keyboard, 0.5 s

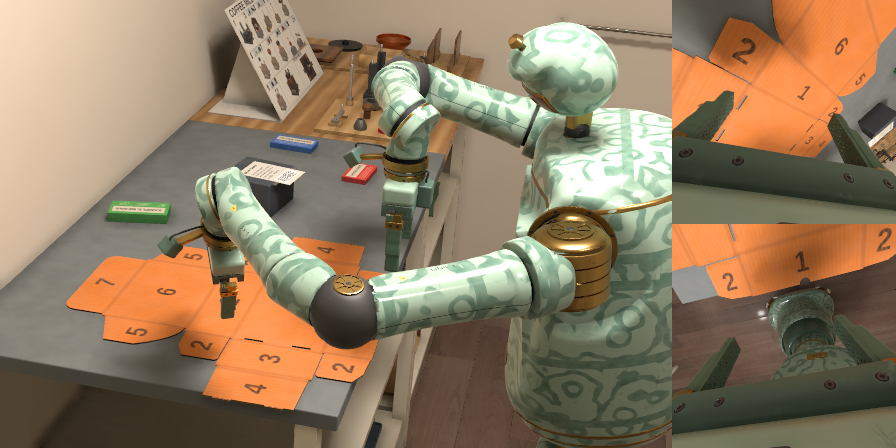R 137 747 1529, 0 100 0, 22 0 98, 110. L -135 811 1516, -6 88 48, -23 -48 85, 110. Base. Camera 1781, 2 42 91, 100 -5 0

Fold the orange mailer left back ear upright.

L> a2 s49 k16 e14 j2
